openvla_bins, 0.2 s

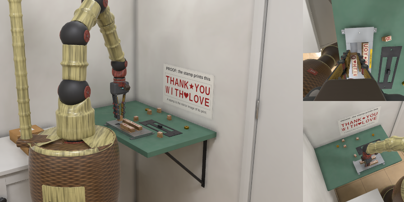R -171 72 2069, -1 96 27, 80 -15 58, 21. Camera 723, 1 -96 -28

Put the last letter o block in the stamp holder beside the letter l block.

128 130 128 128 128 128 20
